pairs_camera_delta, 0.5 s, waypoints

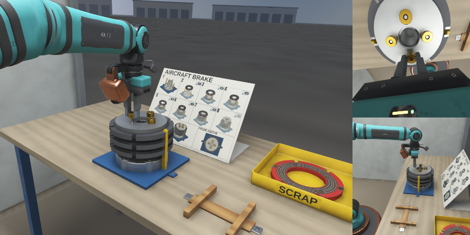R -137 -14 848, -4 94 35, 86 21 -46, 23. Camera 482, 4 -94 -35

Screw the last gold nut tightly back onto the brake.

position x=-2 y=+1 z=+0 rotation rx=+0.0 ry=+0.1 rz=+0.1 grip=-23
